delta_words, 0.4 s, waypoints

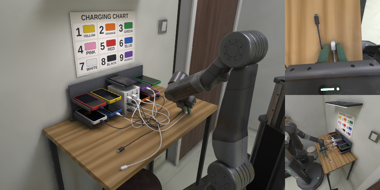R 243 516 959, 32 87 38, 76 0 -65, 20. Camera 1384, 1 41 91, 100 -2 0

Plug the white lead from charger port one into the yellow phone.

R down 3 tipaway 0 close 20
